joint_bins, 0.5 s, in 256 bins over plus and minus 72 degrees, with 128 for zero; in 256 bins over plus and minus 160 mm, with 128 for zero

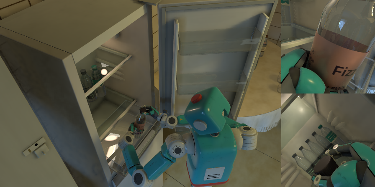R joints 69 -15 -92 77 -48 -34 -148, 288 281 1265, -16 95 28, 99 17 0, 22, tips 10 14 82, 15 46 82, 4 46 83, -7 27 43, -14 26 39. L joints -28 40 41 109 101 -49 12, 288 299 1137, 41 -77 -48, -91 -41 -11, 47, tips 8 -3 82, 12 -61 84, 2 -57 84, -9 -59 81, -19 -60 72. Torso joints 554. Camera -506 291 2143, 73 -1 -69, -8 -99 -7

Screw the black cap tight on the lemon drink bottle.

128 126 127 128 134 122 123 0 131 145 112 127 119 123 127 118 122 128 129 125 128 128 126 121 117 128 143 104 149 147 129 128 128 128 128 128 128 128 128 128 128 128 128 128 128 128 128
